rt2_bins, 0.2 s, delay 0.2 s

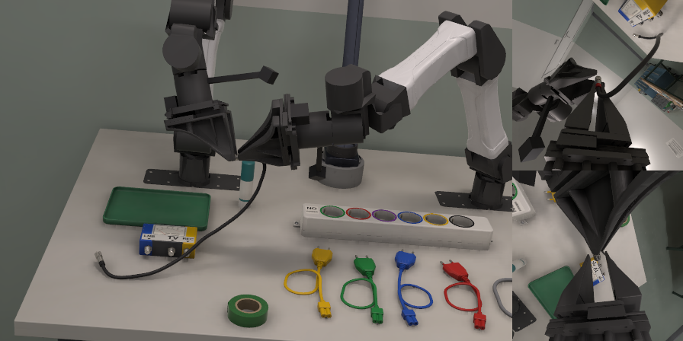R 338 -228 188, 42 26 -87, 90 -17 39, 26. L 343 -206 191, -4 -98 -21, 91 5 -42, 8. Camera 1625 -232 762, -91 3 -42, 0 100 8

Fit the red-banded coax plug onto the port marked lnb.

0 128 126 128 129 128 127 167 128 128 128 128 128 128 255
